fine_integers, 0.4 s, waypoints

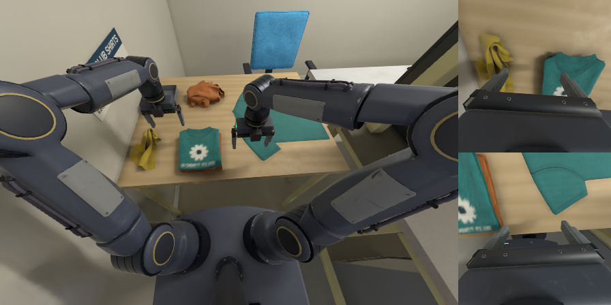R 361 -112 117, 0 0 -100, 0 -100 0, 110. L 498 211 112, 0 0 -100, 0 -100 0, 110. Base. Head -5 58. Camera 41 -4 585, 53 -5 -85, -9 -100 0
36072,-11151,11723,31399,-4,-37,11000,49763,21064,11186,31389,-3,-31,11000,0,0,0,-856,10130

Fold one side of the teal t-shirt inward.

36038,-11309,11700,31424,-1,-38,11000,49743,20923,11222,31411,2,-40,11000,2703,-8728,-1455,-860,10129
